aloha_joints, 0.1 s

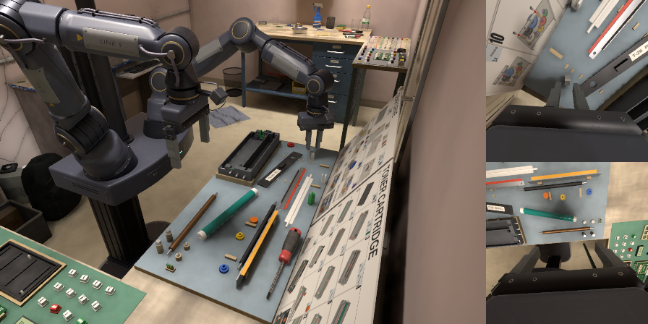R joints 6 15 20 90 -25 81 19, 442 -224 260, 0 0 -100, 0 -100 0, 110. L joints 8 56 17 59 -36 71 -43, 625 223 67, 0 0 -100, -85 -52 0, 23. Torso joints 517. Base. Camera 818 -738 636, -36 75 -55, 91 42 -2
[0.137, 0.977, 0.296, 1.027, -0.634, 1.239, -0.754, 0.21, 0.108, 0.263, 0.352, 1.578, -0.434, 1.418, 0.326, 1.00, 0.517, 0.000, 0.000, 0.000]

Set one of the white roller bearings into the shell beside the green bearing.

[0.144, 0.989, 0.296, 1.038, -0.642, 1.217, -0.705, 0.21, 0.108, 0.262, 0.352, 1.577, -0.434, 1.419, 0.326, 1.00, 0.517, 0.000, 0.000, 0.000]
